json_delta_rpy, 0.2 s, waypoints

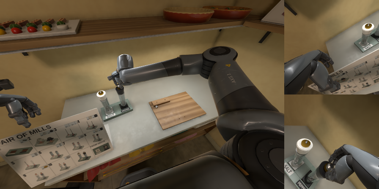R 628 -6 262, 1 -1 -100, 93 38 0, 31, tips 16 23 123, 26 71 125, 6 70 124, -13 40 66. L 434 356 337, -34 -9 -94, -90 -26 35, 59, tips 17 -9 124, 27 -85 125, 6 -85 125, -16 -85 121. Base. Head -16 47. Camera 127 -22 681, 66 -19 -73, -28 -96 0

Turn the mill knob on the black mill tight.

{"right": {"position": {"x": 1.5, "y": -0.3, "z": 0.6}, "rotation": {"roll": 0.2, "pitch": -0.1, "yaw": 21.4}, "thumb": {"thumb_x": 0.1, "thumb_y": 0.1, "thumb_z": 0.0}, "index": {"index_x": -0.4, "index_y": -0.4, "index_z": -0.2}, "middle": {"middle_x": 0.0, "middle_y": 0.1, "middle_z": 0.0}, "ring": {"ring_x": 0.0, "ring_y": 0.1, "ring_z": 0.4}}, "left": {"position": {"x": -0.1, "y": -0.3, "z": 0.1}, "rotation": {"roll": 0.1, "pitch": 0.0, "yaw": 0.0}, "thumb": {"thumb_x": 0.1, "thumb_y": 0.2, "thumb_z": 0.0}, "index": {"index_x": 0.1, "index_y": -0.2, "index_z": 0.0}, "middle": {"middle_x": 0.0, "middle_y": -0.2, "middle_z": 0.0}, "ring": {"ring_x": -0.1, "ring_y": -0.2, "ring_z": 0.0}}, "base": {"forward": 0.1, "left": 0.0, "turn_left": 0.0}}
